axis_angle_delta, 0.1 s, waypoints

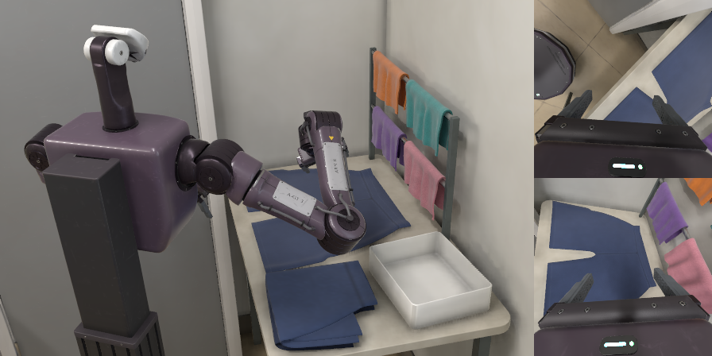R 510 -351 268, 72 3 -69, 36 -87 34, 110. L 462 -23 121, 28 -17 -94, 90 -31 32, 110. Base. Camera -1034 -770 1081, 82 32 -47, 33 -94 -7

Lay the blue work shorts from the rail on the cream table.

right position: 1.0 1.7 -0.3; rotation: -0.35 -0.90 -0.25 0.8
left position: 0.0 0.0 0.0
base: 0.0 0.0 0.0
